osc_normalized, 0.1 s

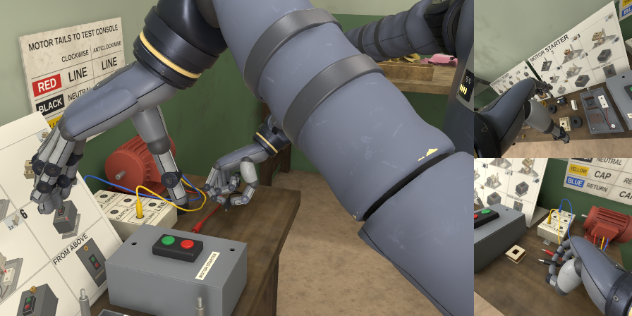R 492 -143 828, 10 46 -88, 99 -14 4, 0, tips 18 36 106, 19 58 108, 6 44 63, -10 42 56, -22 41 51. L 577 261 1067, 0 0 -100, -100 0 0, 96, tips 15 12 123, 21 -106 124, 4 -106 125, -13 -107 122, -28 -104 102. Base. Camera 451 659 1275, 3 -92 -39, -100 -3 1

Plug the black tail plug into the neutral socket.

[0.031, -0.002, 0.048, -0.108, -0.090, 0.100, 1.00, 0.000, 0.000, 0.000, 0.000, 0.000, 0.000, 0.000, 0.000, 0.000, -0.006, 0.010, -0.005, 0.000, 0.000, 0.000, 0.000, 0.000, 0.000, 0.000, 0.000, 0.000, -1.00, 0.000, 0.000, 0.000, 0.000, 0.000, 0.000, 0.000, 0.000, 0.000, 0.000, 0.000, 0.000, 0.000, 0.000, 0.000, 0.000, 0.000, 0.000]
